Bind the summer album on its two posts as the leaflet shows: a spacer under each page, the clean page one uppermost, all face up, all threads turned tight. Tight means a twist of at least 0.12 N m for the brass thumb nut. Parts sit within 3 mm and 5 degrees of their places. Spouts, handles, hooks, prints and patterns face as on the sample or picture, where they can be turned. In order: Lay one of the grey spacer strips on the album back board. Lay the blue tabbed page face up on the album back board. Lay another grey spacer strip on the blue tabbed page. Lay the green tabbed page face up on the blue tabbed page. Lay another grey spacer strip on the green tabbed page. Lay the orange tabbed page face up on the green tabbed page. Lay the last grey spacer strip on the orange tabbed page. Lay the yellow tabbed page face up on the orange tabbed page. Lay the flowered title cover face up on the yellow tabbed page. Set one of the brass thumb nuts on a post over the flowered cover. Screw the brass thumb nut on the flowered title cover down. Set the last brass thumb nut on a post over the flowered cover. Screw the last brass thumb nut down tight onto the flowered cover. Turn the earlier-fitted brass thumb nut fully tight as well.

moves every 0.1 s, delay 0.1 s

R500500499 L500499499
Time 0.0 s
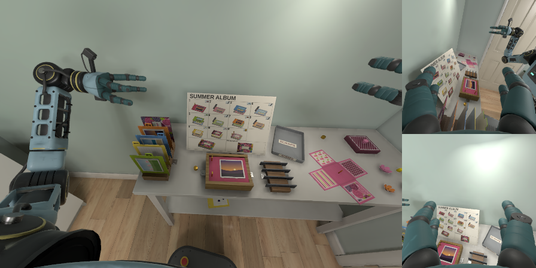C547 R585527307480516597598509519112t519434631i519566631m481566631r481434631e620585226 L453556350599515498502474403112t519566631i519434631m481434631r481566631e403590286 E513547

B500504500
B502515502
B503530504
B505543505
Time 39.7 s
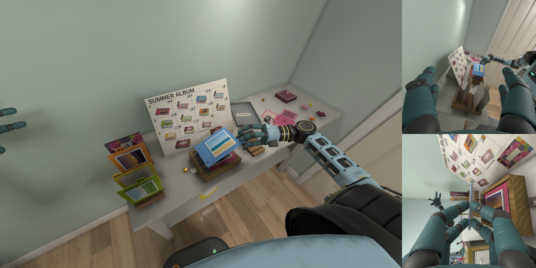C548 R544610343402517508518598510000t519494631i519507630m481508631r481493631e610592263 L395556304584515552554474420112t519566631i519434631m481434631r481566631e388589223 E480549

R500512499499501505500
R500511499499500506500
R499511499499500506500
R499511498499500505500
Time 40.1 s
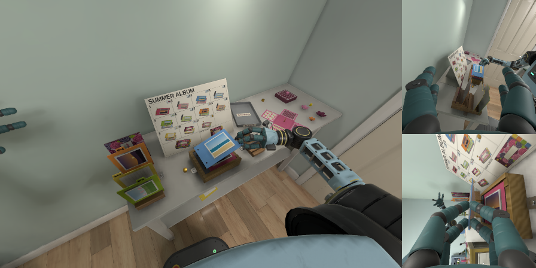C548 R543614343401510508510599509000t519494631i519507631m481508631r481493631e607596263 L395556304584515552554474420112t519566631i519434631m481434631r481566631e388589223 E480549

hold
R500504499500500502500
hold
hold
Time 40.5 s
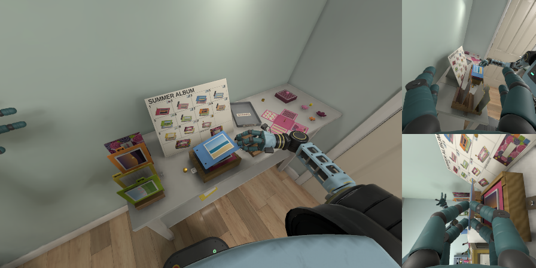C548 R543616342400506508506599508000t519494631i519507631m481508631r481493631e605598263 L395556304584515552554474420112t519566631i519434631m481434631r481566631e388589223 E480549

hold
hold
hold
hold
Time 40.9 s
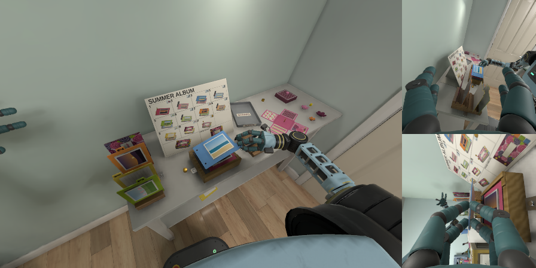C548 R543617343400505508506599508000t519494631i519507631m481508631r481493631e605598263 L395556304584515552554474420112t519566631i519434631m481434631r481566631e388589223 E480549

hold
hold
hold
R500500499
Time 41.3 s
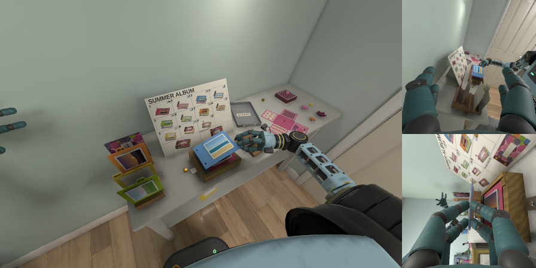C548 R543617343400505508506599508000t519494631i519507631m481508631r481493631e605598263 L395556304584515552554474420112t519566631i519434631m481434631r481566631e388589223 E480549

R500501498
R500503498
R501504499
R501505499
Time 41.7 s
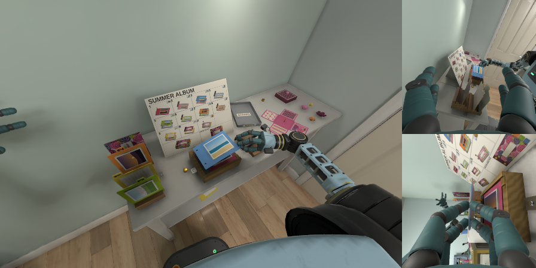C548 R543617342400505508506599508000t519494631i519507631m481508631r481493631e605598263 L395556304584515552554474420112t519566631i519434631m481434631r481566631e388589223 E480549

R501506499
R500508499501500500500
R500510499
R500511499502500501500i500497498
